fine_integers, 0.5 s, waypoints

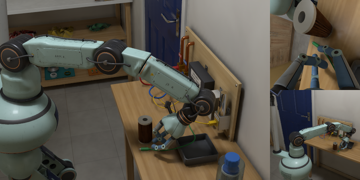R 366 -366 49, -59 33 -74, 65 -36 -67, 24, tips 0 26 111, 15 8 147, -15 8 147. Base. Camera -37 -1307 920, 28 80 -53, 93 -35 -3
36596,-36627,4895,-21238,-12490,4795,2427,0,2577,11076,1511,825,14701,-1527,838,14681,0,0,0

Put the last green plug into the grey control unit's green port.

35290,-35407,1739,-21154,-12587,4930,2451,0,2567,11081,1582,788,14723,-1530,848,14677,3,2,2
